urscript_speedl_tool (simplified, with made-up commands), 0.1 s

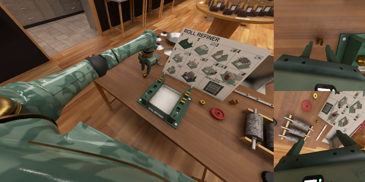R 522 172 180, 13 94 31, -18 -28 94, 110. L 60 435 479, 0 100 0, 61 0 -79, 44. Base. Camera 1318, 0 82 58, 100 0 0

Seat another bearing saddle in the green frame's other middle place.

right: speedl(in_tool([0.000, 0.000, 0.000, 0.00, 0.00, 0.00]), a=5)
right: rq_move(0)
left: speedl(in_tool([0.002, -0.002, 0.093, 0.00, 0.00, 0.00]), a=5)
left: rq_move(154)
set_base([0.000, 0.000, 0.00])
